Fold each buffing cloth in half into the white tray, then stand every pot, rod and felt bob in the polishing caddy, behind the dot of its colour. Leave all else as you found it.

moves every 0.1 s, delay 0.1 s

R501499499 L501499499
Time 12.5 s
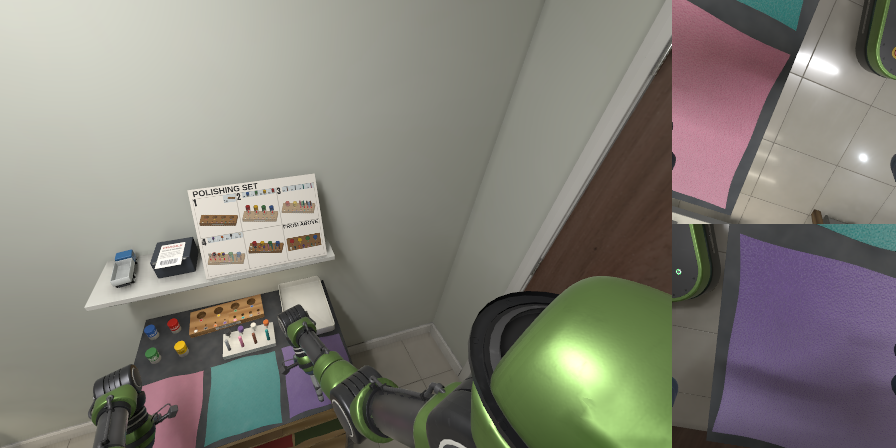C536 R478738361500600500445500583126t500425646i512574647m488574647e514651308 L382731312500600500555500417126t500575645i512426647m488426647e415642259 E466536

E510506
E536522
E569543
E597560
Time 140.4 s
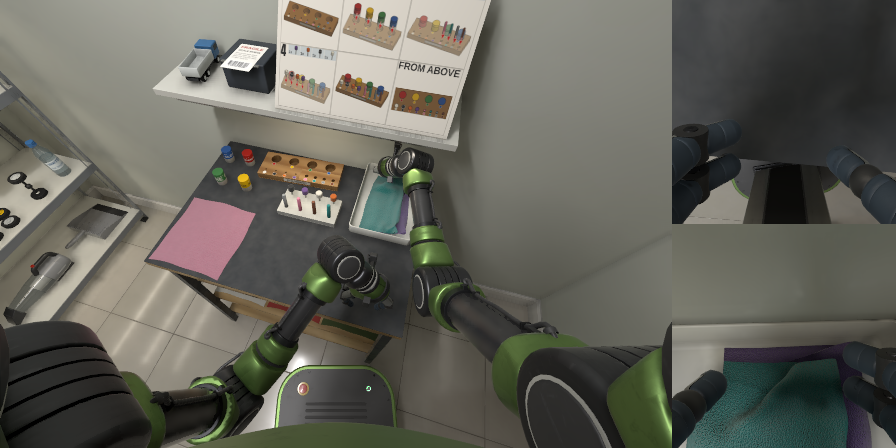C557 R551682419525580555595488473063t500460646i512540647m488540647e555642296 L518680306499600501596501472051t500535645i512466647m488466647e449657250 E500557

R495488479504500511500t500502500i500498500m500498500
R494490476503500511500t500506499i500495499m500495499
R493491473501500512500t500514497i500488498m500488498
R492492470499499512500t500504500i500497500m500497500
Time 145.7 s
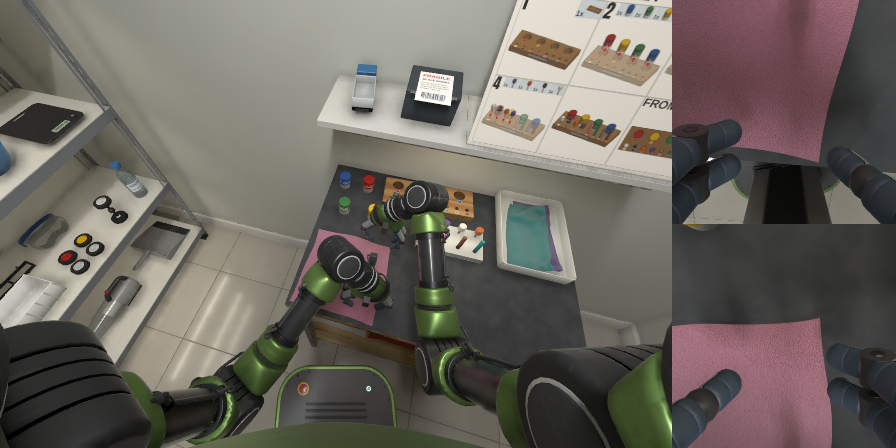C557 R534680352501600500595499469051t500465645i512534647m488534647e552655267 L519680306499600501596501472051t500535645i512466647m488466647e447657251 E500557

B508530499
B506523499
B504515500
B502507500
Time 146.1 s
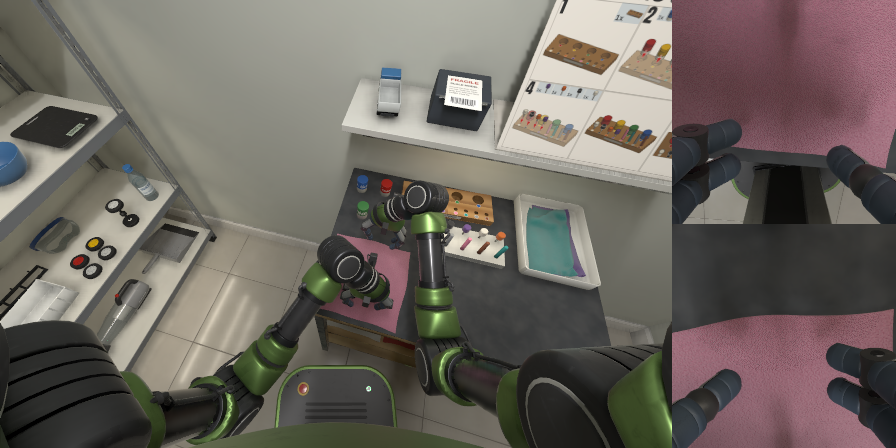C557 R534679352501600500595499469051t500465645i512534647m488534647e554655266 L519680306499600501596501472051t500535645i512466647m488466647e449657250 E500557

hold
hold
hold
hold
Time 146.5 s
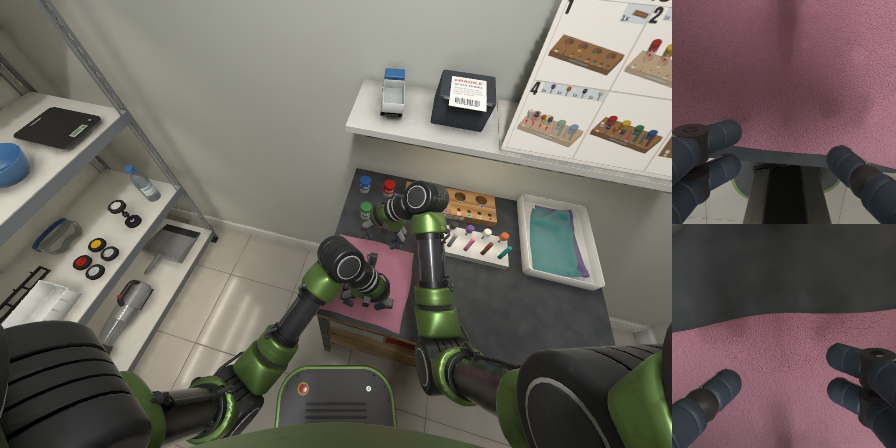C557 R533680352501600500595499469051t500465645i512534647m488534647e553655266 L518680306499600501596501472051t500535645i512466647m488466647e448657251 E500557

hold
R498502499 L498502499
R498505499 L498505499
R496510499 L497510499500501500500
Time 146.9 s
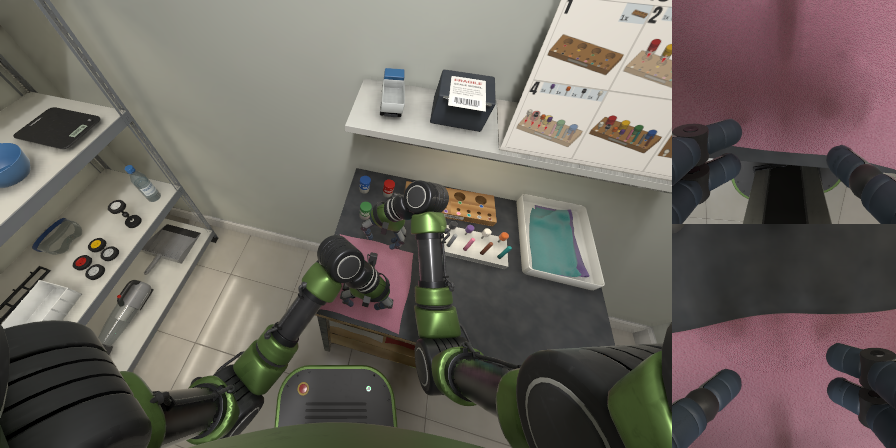C557 R533680352501600500595499469051t500465645i512534647m488534647e554655266 L518681306499600501596501472051t500535645i512466647m488466647e449657250 E500557

R494514500 L495513500500502500500
R493517500 L494516500
R492519500500499499500 L494517501500502500500
R494518499 L495517500
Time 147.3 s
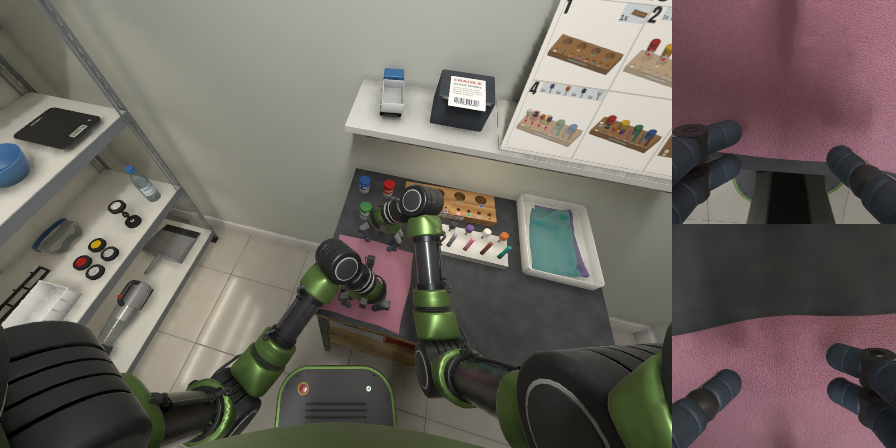C557 R532685353501600500595499469051t500465645i512534647m488534647e553655265 L516685306499600501596501471051t500535645i512466647m488466647e447657249 E500557

R496516499 L497515500
R498513499 L498513499
R499512499 L499512499
R499510499 L499510499
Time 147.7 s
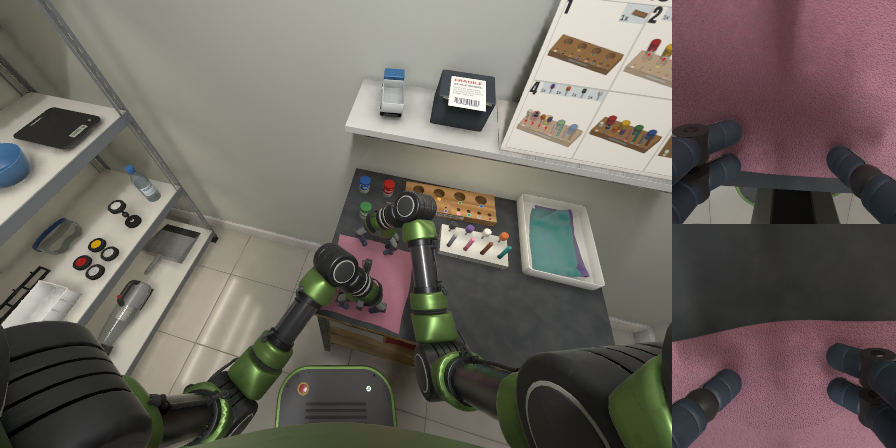C557 R530691353502600499595498470051t500465645i512534647m488534647e553655264 L515691306499600500595501470051t500535645i512466647m488466647e446657247 E500557

R499508499 L500508499
R500505499 L500506499
R500504499
hold
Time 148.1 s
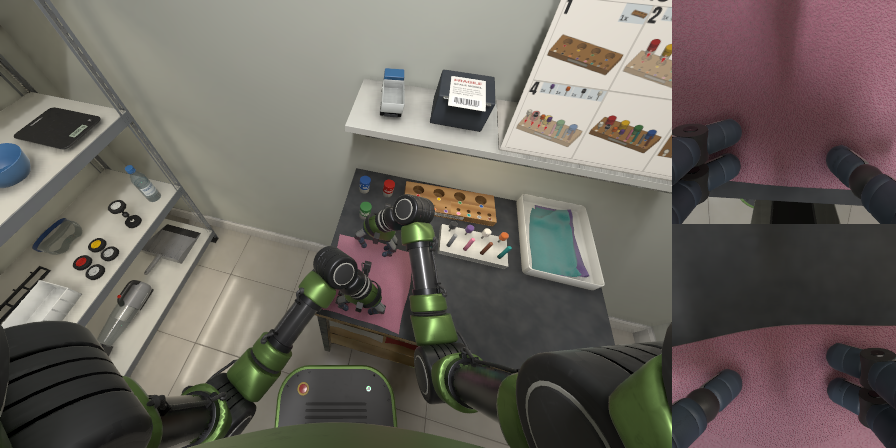C557 R530693353501600500595499470051t500466645i512534647m488534647e553655264 L516693307499600501595501470051t500534645i512466647m488466646e446657247 E500557

hold
Rt500502500i500497500m500498500 Lt500498500i500503500m500503500
R500504499500500500500t500508499i500494499m500494499 Lt500492499i500507499m500506499
Rt500517496i500486497m500486497 Lt500482496i500514497m500514498
Rt500526492i500478495m500479495 Lt500473491i500522494m500522495
